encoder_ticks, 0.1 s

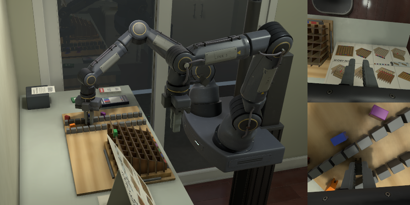R joints 21 56 23 74 -47 59 -44, 577 -271 38, 0 1 -100, -89 46 0, 12. L joints -16 3 -21 91 -19 85 -4, 389 331 345, 0 0 -100, 1 100 0, 14. Torso joints 588. Base. Camera 780 1313 987, -27 -84 -47, -96 29 4
2288,2687,2313,2886,1518,2722,1552,12,1868,2081,1813,3084,1830,3012,2006,14,588,0,0,2048

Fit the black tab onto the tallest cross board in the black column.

2286,2677,2315,2889,1522,2729,1552,0,1868,2081,1813,3084,1830,3012,2006,14,588,0,0,2048
